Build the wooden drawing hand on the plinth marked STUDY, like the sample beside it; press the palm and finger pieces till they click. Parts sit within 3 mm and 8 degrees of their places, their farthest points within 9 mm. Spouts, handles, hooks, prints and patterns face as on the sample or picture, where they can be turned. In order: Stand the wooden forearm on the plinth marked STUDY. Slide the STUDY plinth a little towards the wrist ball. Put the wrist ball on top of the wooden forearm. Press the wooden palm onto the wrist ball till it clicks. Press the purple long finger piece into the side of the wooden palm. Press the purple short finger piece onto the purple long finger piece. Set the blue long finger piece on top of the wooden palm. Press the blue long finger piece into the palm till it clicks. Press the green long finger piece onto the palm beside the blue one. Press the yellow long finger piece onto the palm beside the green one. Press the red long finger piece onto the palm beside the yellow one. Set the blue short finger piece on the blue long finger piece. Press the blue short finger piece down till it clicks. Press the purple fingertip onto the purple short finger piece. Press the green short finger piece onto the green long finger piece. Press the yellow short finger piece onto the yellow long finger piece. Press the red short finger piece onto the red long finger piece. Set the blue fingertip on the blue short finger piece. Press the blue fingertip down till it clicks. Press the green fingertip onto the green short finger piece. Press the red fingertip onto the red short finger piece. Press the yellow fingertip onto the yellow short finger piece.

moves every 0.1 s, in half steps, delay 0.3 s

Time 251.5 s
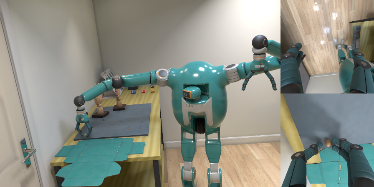C514 R385665657500600500598500482024t500479646i512520646m488520647e447590696 L642590580500600500405500530126t500575645i512426647m488426647e699564616

Rt500505500m500495500
Rt500505500i500496500m500495500
Rt500505500i500496500m500495500
Rt500505500i500496500m500495500
Rt500505500i500496500m500495500
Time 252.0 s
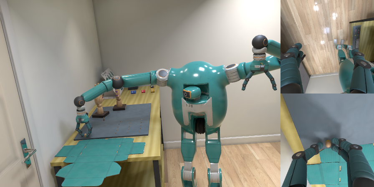C514 R385665657500600500598500482017t500483646i512517646m488516647e447590696 L642590580500600500405500530126t500575645i512426647m488426647e699564616

Ri500496500
Rt500503499i500498499m500498499
Rt500505497i500496498m500497498
Rt500506497i500496498m500496498
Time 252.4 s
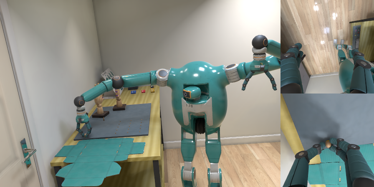C514 R385665657500600500598500482008t500488646i512513647m488511647e447590696 L642590580500600500405500530126t500575645i512426647m488426647e699564616

Rt500507497i500494498m500495498
Rm500496499
hold
Ri500494498
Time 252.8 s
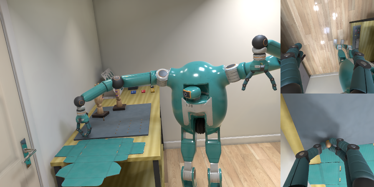C514 R385665657500600500598500482005t500489645i512513646m488510646e447590696 L642590580500600500405500530126t500575645i512426647m488426647e699564616

hold
R500498500
R500488500
R500476500
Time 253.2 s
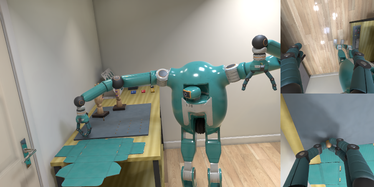C514 R385665657500600500598500482005t500489645i512512646m488510646e447590696 L642590580500600500405500530126t500575645i512426647m488426647e699564616

R500472500
R500476500
R500486500
R500494500
